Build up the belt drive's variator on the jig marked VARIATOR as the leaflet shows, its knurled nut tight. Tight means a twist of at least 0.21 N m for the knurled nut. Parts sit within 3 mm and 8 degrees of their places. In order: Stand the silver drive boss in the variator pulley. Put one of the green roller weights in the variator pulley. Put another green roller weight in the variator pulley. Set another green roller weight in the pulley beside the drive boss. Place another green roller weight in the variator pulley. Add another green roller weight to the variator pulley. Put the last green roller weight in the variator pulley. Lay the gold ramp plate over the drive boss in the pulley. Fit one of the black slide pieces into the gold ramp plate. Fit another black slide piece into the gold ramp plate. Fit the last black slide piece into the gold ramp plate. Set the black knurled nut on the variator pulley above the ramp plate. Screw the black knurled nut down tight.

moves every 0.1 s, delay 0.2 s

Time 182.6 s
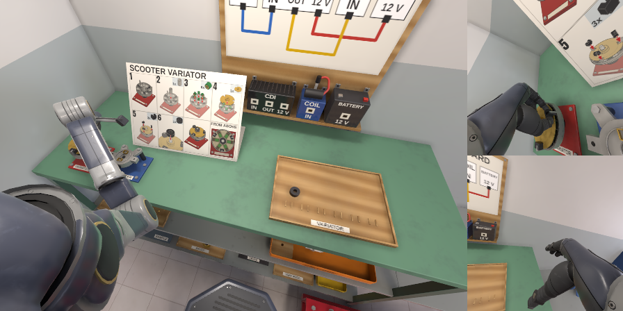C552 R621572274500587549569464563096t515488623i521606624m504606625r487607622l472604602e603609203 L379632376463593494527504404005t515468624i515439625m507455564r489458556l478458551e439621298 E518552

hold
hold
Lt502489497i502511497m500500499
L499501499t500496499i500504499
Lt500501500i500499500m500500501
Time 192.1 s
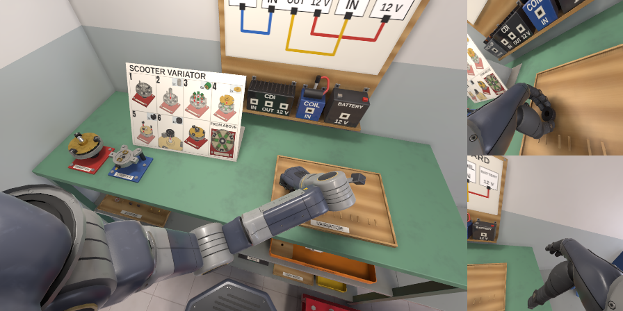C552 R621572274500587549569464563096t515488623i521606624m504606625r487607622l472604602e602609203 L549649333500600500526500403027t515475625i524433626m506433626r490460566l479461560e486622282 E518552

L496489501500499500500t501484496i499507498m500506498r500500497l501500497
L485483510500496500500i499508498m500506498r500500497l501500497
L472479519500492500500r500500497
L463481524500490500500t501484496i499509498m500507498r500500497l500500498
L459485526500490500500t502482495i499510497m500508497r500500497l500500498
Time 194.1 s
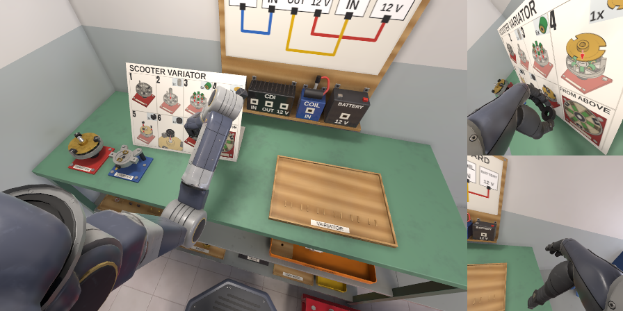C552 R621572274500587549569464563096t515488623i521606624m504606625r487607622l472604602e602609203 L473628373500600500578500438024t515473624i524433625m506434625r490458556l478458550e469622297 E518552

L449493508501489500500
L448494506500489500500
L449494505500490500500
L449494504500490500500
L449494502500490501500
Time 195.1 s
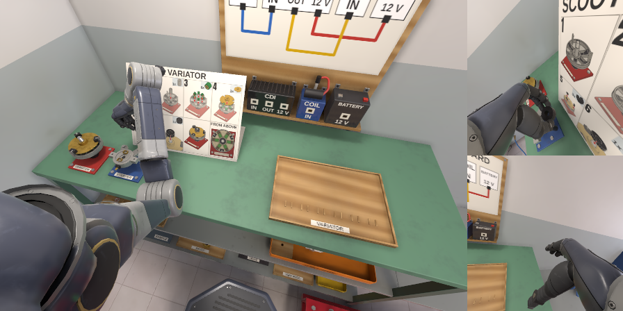C552 R621572274500587549569464563096t515488623i521606624m504606625r487607622l472604602e602609202 L416622379500600500596500474024t515473624i524433625m506434625r490458556l478458550e455615309 E518552

L449496495500489501500
L449497493501489501500
L449498492501490501500
L451500492500490500500
L455502492500491500500
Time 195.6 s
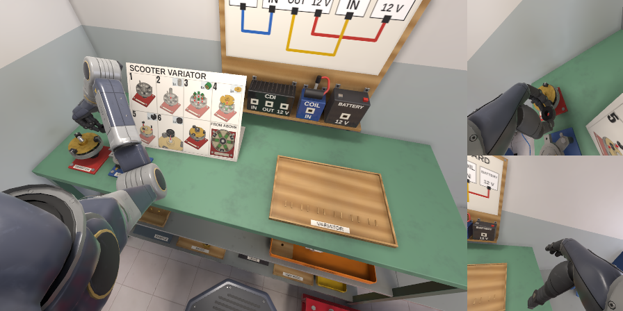C552 R621572274500587549569464563096t515488623i521606624m504606625r487607622l472604602e603609202 L388620377500600500600500494024t515473624i524433625m506434625r490458556l478458550e444609314 E518552

L468504494501493501500
L482505496501495501500
L493503497
L498500498
hold
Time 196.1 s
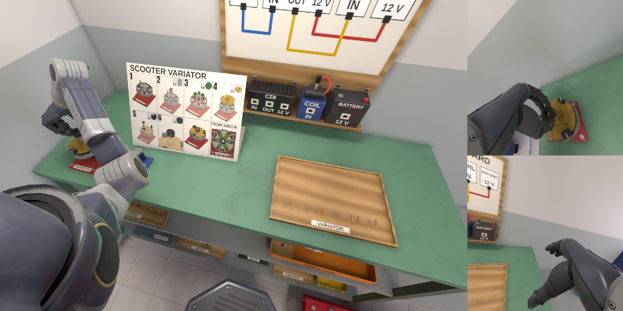C552 R621572274500587549568464563096t515488623i521606624m504606625r487607622l472604602e603609202 L368622373500600500600500509024t515473624i524433625m506434625r490458556l478458550e435603317 E518552

hold
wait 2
L501499499
L502499499
hold
hold
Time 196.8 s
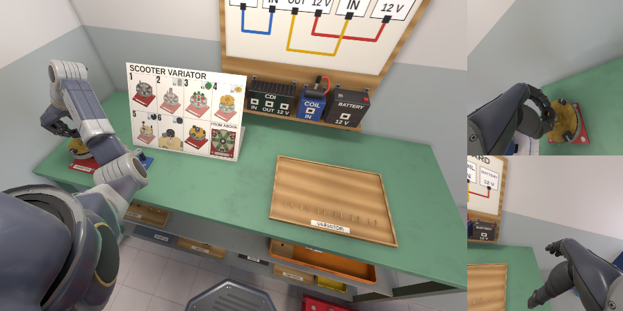C552 R621572274500587549569464563096t515488623i521606624m504606625r487607622l472604602e603609202 L367622373500600500600500509024t515473624i524433625m506434625r490458556l478458550e434603316 E518552

hold
L500501499
L501503498
L501505498
L501506499t503480494i498512497
L500507499
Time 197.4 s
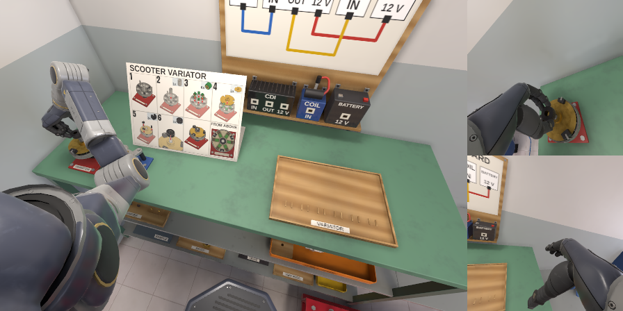C552 R621572274500587549569464563096t515488623i521606624m504606625r487607622l472604602e603609202 L368623373500600500600500509024t515473624i524433625m506434625r490458556l478458550e435604316 E518552

L500507499
L500506499
L500503499
L500501499
hold
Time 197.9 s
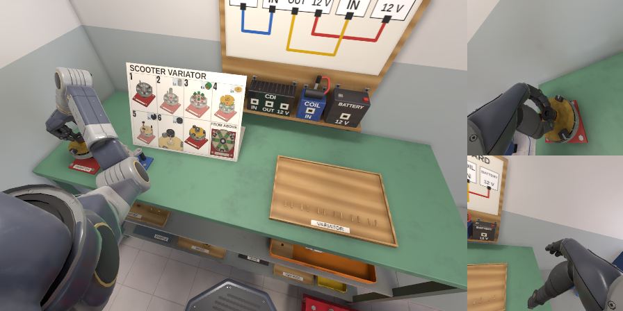C552 R621572274500587549569464563096t515488623i521606624m504606625r487607622l472604602e603609202 L368627373500600500600500509024t516473624i524433626m506434625r490458556l478458550e435605315 E518552

hold
L500500499500506500500
L499500499500514500500
L499500499500529500500
L500499500500543500500e494518480
L500499499500549500500
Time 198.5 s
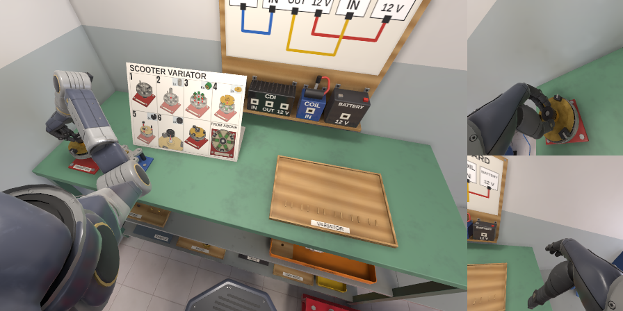C552 R621572274500587549569464563096t515488623i521606624m504606625r487607622l472604602e603609203 L367628373500600500600500499024t516473624i524433626m506435625r490458556l478458550e436607313 E518552

L500499499500551500500
L500499500500551500500
L500499499501551499500t500480494m500508497
L501499499501551499500
L501499499501551500500
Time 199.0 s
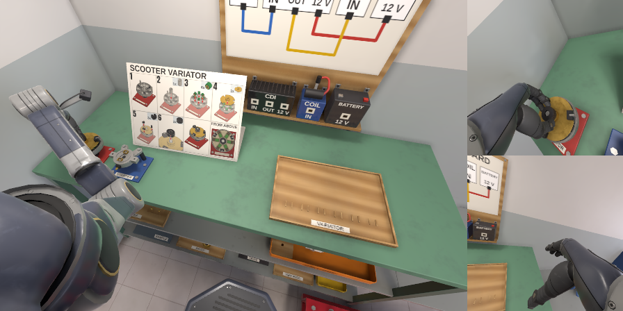C552 R621572274500587549569464563096t515488623i521606624m504606625r487607622l472604602e603609203 L367628373500600499561499420024t517473624i524434626m506435625r490458556l478458550e430613305 E518552

L501499499500551500500
L501499499500550500500
L501498499501542500500
L501498499501534500500
L500498499500531500500
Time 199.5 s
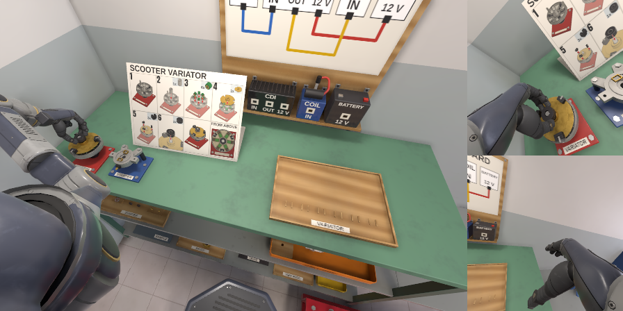C552 R621572274500587549568464563096t515488623i521606624m504606625r487607622l472604602e603609203 L367628373500600499468499405024t516473624i524434626m506435625r490458556l478458550e413600306 E518552

L501498498500521500500
L501498498501508500500
hold
L501498498500500500500
hold
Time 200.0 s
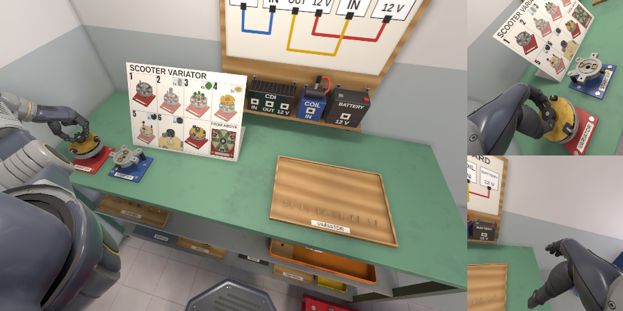C552 R621572274501587549568464563096t515488623i521606624m504606625r487607622l472604602e603609202 L367628373500600500430500429024t516473624i524434626m506435625r490458556l478458550e403584308 E518552

Lt500482495i498510497m500507497
L501499499500503500500t500492498i499505499m500503499
L501499499500506500500t500501500i500499500m500499500
L500499499500498500500t500502500i500498500m500498500
L500499499500486500500t500502500i500497500m500497500
L501499498500478500500t500503500i500497500m500497500
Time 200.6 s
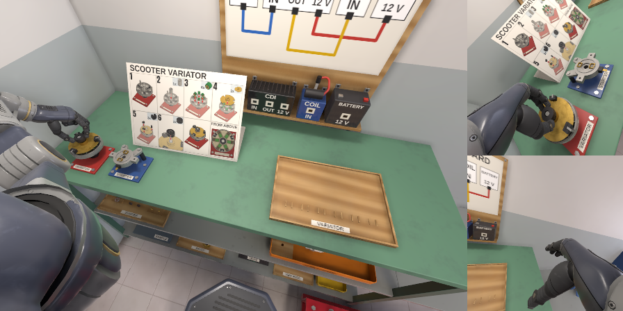C552 R621572274501587549568464563096t515488623i521606624m504606625r487607622l472604602e603609203 L367628373500600500426500432026t515474624i523433626m506434625r490458556l478458550e402580309 E518552

L501499498500476500500t500504500i500495500m500495500r500502502l500501501
L501499499500471500500i500497500r500502506l501502505
L501500499500460500500l500502504
L500500499500452500500l501502506
L500499499500449500500r500500502
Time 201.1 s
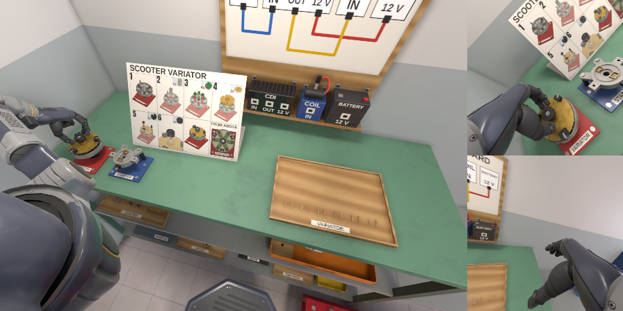C552 R621572274501587549568464563096t515488623i521606624m504606625r487607622l472604602e603609203 L367628373500600500460500408036t515479624i524427626m506428625r490459558l478459552e411598306 E518552

L500498499500448500500r500500502l501500504
L500499499500448500500r500500502l500500502
L500499500499449500500r500500502
L500499500499449500500r500500502
L500499500499448501500r500500502
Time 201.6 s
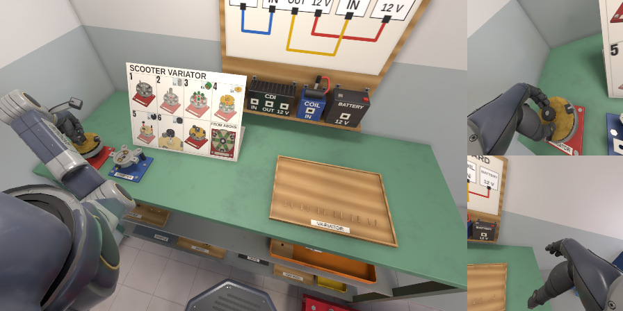C552 R621572274501587549569464563096t515488623i521606624m504606625r487607622l472604602e603609203 L367628373501600500553500415038t515480624i524427626m506427625r490460563l479461559e428613303 E518552

L500499500499448501500
L500499500499449500500
L500499500499449500500
L500498500499452500500
L500498499499459500500
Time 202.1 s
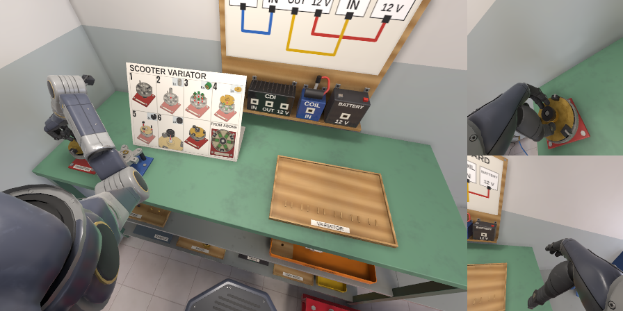C552 R621572274500587549569464563096t515488623i521606624m504606625r487607622l472604602e603609203 L367628373501600500600499497038t515480624i524427626m506427625r490460566l478461559e434608312 E518552

L500499499500464500500
L500499499500472501500
L500498499500486500500
L500498499500496500500
hold
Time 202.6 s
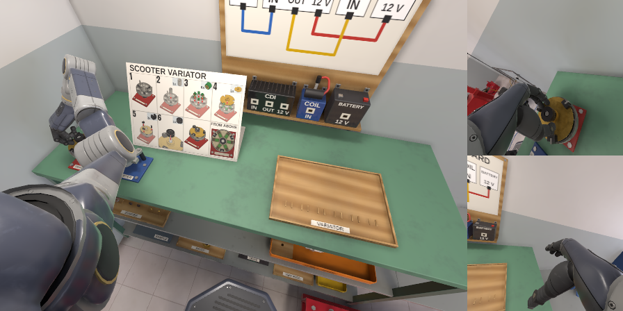C552 R621572274500587549569464563096t515488623i521606624m504606625r487607622l472604602e603609202 L367628373500600500575500566038t515480624i524427626m506427625r490460566l478461559e429587324 E518552

hold
L500500499500496500500t500495500i500506500m500505500
L500500499500493499500
L500499498501493499500t500495500i500507500m500505500
L500499498501497500500t500495500i500507500m500505500
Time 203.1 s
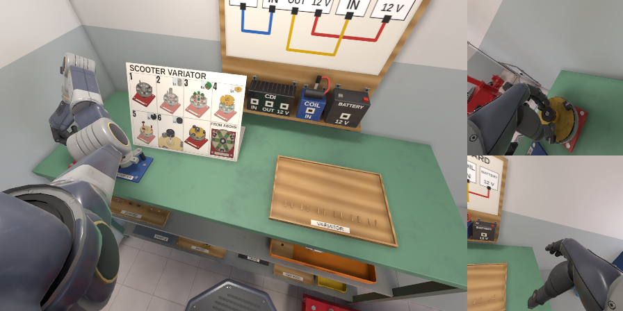C552 R621572274500587549569464563096t515488623i521606624m504606625r487607622l472604602e603609202 L367628373500600500571501570036t515479624i524428626m506428625r490460566l478461559e427583325 E518552

L500500499500508500500t499500500i500502499m500505500
L500500499500519500500i500501499m500505500
L501500499500523500500t500491498i499506498m500502499
L501499499500525500500t501483496i499511498m500504498r500500497l501499498
L500500500500533500500t502477494i498513497m500507497
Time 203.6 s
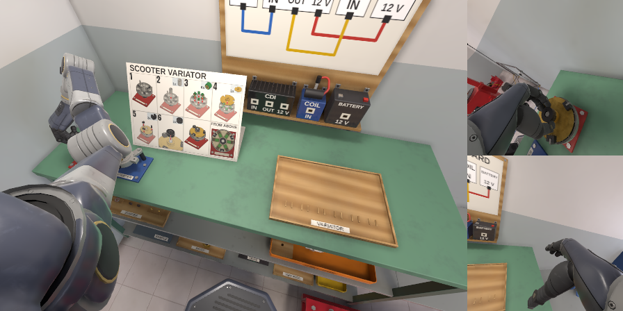C552 R621572274500587549569464563096t515488623i521606624m504606625r487607622l472604602e603609203 L367628373501600500576500565027t515477625i524434626m506435626r490460566l478461559e429587324 E518552

L500500500501544500500t502479494m500508497r500500497l501499497
L500500499501550500500i498513496r500500497
L500500499500552500500i498514496l500500498
L500500499500552500500r500500497l500500498
L500500499500552500500
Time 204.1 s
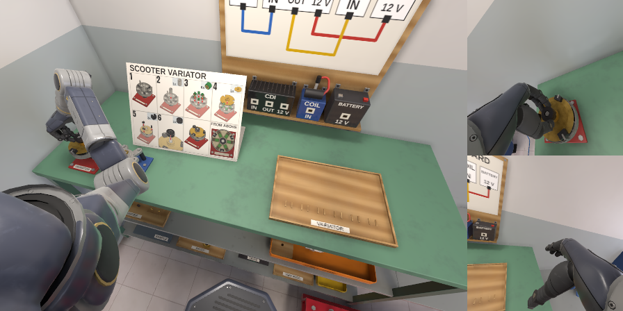C552 R621572274500587549569464563096t515488623i521606624m504606625r487607622l472604602e603609203 L367628373501600500600499498024t515473624i524435626m506435625r490460562l479460556e435607313 E518552

L500499499500553500500r500500497l500500498
L501499499501553500500
L501499499501552500500r499499498l500499498
L501499499500552500500
L501499499500553500500
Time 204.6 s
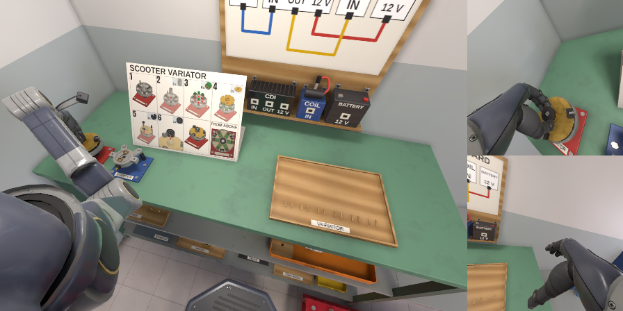C552 R621572274500587549568464563096t515488623i521606624m504606625r487607622l472604602e603609203 L367628373500600499552500415023t515473624i524435626m506435625r491460558l479460553e429613305 E518552

L500499499500552499500r500499499l500499499
L500499498501546499500
L501498498501537500500
L501498498500532500500r500499499
L500498498500526500500
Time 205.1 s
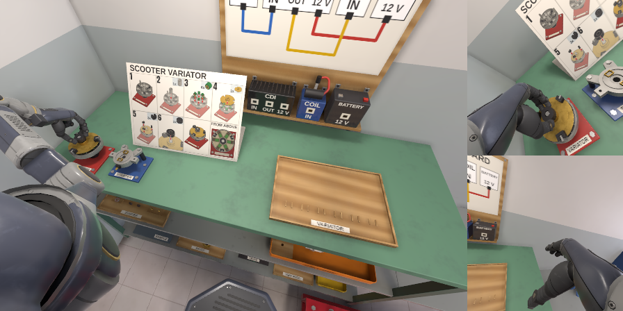C552 R621572274500587549568464563096t515488623i521606624m504606625r487607622l472604602e603609203 L367628373500600500460500409023t515473624i524435626m506435625r490458557l478458552e411598307 E518552

L501498498501513500500
hold
hold
L500499498500504501500t501487497i499508498m500505498
L500499498500506501500t500498500i500501500m500501500
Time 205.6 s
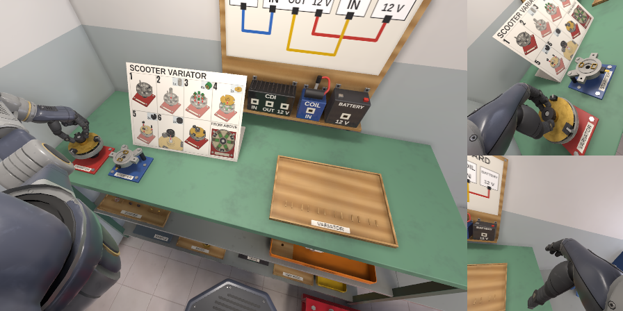C552 R621572274501587549568464563096t515488623i521606624m504606625r487607622l472604602e603609202 L367628373500600500430500429023t515473624i524435626m506435625r490458556l478458551e403584308 E518552

L500498498499495500500t500501500i500499500m500499500
L500499499499482500500t500503500i500498500m500498500
L501499498500476500500t500504499i499497499m500497499
L501499498500475500500t501506499i499493499m500494499r500501501l500501501
L500500499500468500500t500504500m500494499r500503503l500500503
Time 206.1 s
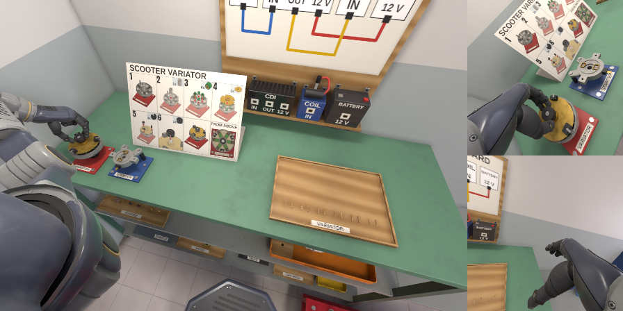C552 R621572274501587549568464563096t515488623i521606624m504606625r487607622l472604602e603609202 L367628373500600500435500424028t515475625i525432626m506433626r490458556l478458551e405587308 E518552

L500500500500457500500t500501500i500497500r500502506l500501504
L501500499500450500500m501499501
L501499499500449500500t500499500i500501500l501503504
L501499500500449500500r500500502l501502503
L500499500500448500500m500501500r500500502l501501503
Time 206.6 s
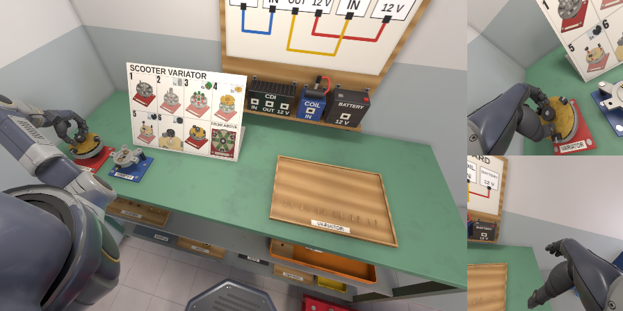C552 R621572274501587549569464563096t515488623i521606624m504606625r487607622l472604602e603609203 L367628373500600500502500400039t515480624i524426626m506426625r490460561l478459555e419607304 E518552

L500499500499448500500r500500502
L500499500499449501500r500500502l500500502
L500499500499449501500r500500502l500500501
L500499500499448500500
L500499500499448500500
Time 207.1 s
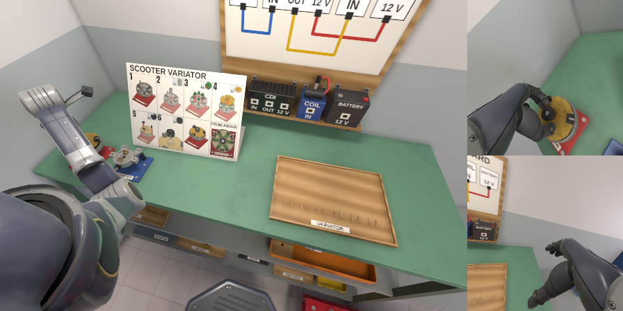C552 R621572274501587549569464563096t515488623i521606624m504606625r487607622l472604602e603609203 L367628373501600500585499447038t515479624i524427626m506427626r490460564l479461559e433613306 E518552

L500499500499449500500
L500498499499454501500
L500498499499461501500
L500499499500466500500
L500498499500476500500
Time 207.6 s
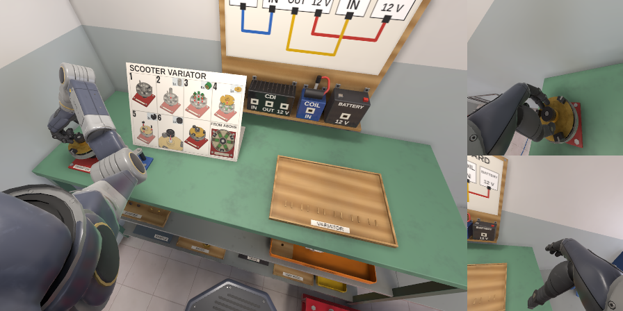C552 R621572274500587549569464563096t515488623i521606624m504606625r487607622l472604602e603609202 L367628373500600500592500538038t515479624i524427626m506427626r490460566l479461560e433599319 E518552

L500498498500490500500
L500499499
hold
L500499499500500500500i500501500m500502500
L500500499500497500500t500496500i500506500m500506500
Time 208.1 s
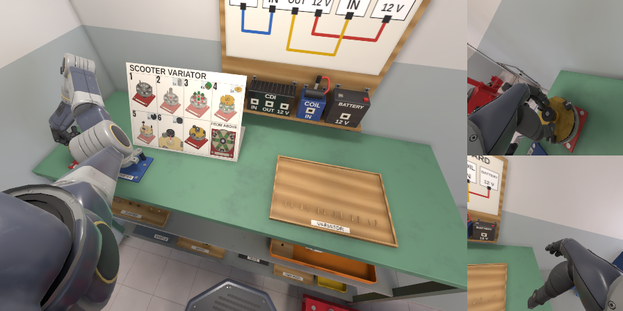C552 R621572274501587549569464563096t515488623i521606624m504606625r487607622l472604602e603609202 L367628373500600500573500568038t515479624i524427626m506427626r490460566l479461560e428585325 E518552

L499500499500494500500
L500499499500493500500t500496500i500506500m500506500
L500499498500494500500t500496500i500506500m500506500
L500499499500503499500i500503499m500501499
L500499499501515499500t501495499m500503498
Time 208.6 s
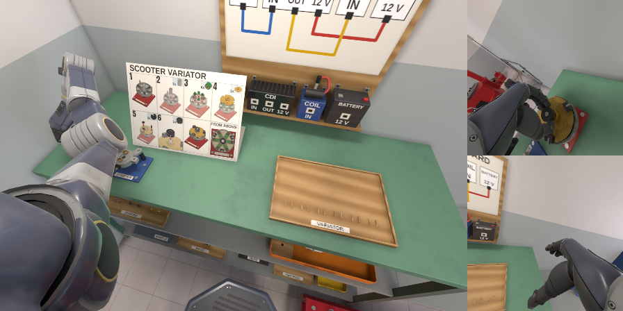C552 R621572274500587549568464563096t515488623i521606624m504606625r487607622l472604602e603609202 L367628373500600500568500574029t515476624i524432626m506433626r490460566l479461560e426580326 E518552

L501500499501522500500t501487497i499505498m500506497r500499498l500500498
L501499499500524501500t501481494i498509497m499510496r500500497l501500497
L500499499500529500500t500481495r500500497
L500499499500540500500i499510498m500510497r500500497l501499497
L500499499500549500500t500482495r500500497
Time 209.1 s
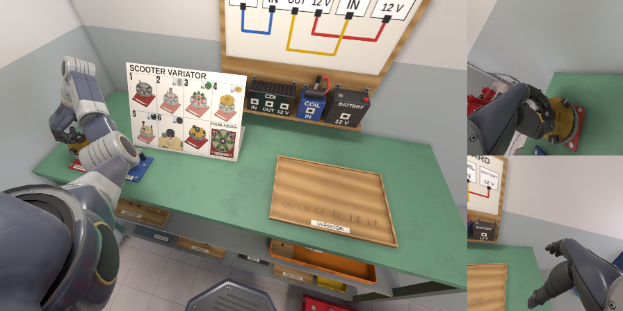C552 R621572274500587549569464563096t515488623i521606624m504606625r487607622l472604602e603609202 L367628373500600500585500553024t516474624i524434625m506435625r490460564l479461558e431593322 E518552

L500499499500552500500r500500497l500500498
L500499499500552500500r500500497l500500498
L500500498500552500500
L500500498501552500500m499510496r500499497l500499498
L500499498501552500500
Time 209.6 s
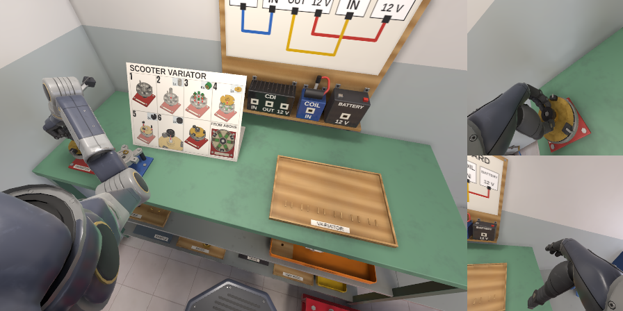C552 R621572274501587549569464563096t515488623i521606624m504606625r487607622l472604602e603609203 L367628373501600499594499467024t516474624i524435625m507435625r490460560l479460554e434611309 E518552

L500499498500552500500
L500499499500552499500t499482495i498510497r499499499l500499499
L500499499500552499500
L500499498500553499500
L499499498500549499500r500498499
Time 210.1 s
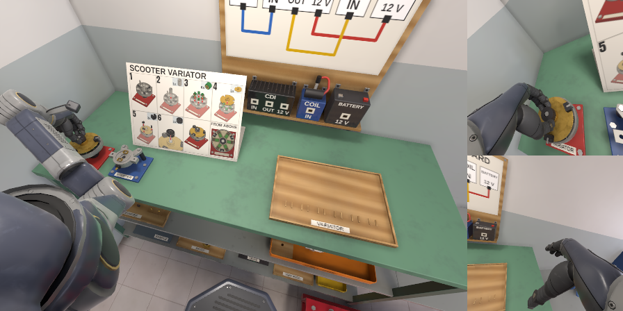C552 R621572274500587549568464563096t515488623i521606624m504606625r487607622l472604602e603609203 L367628373499600499523499403024t516474624i524435625m506435625r490459557l478459552e424610305 E518552

L499498498500540499500
L500498498500534500500
L500498499500530500500
L499498498500519499500
hold
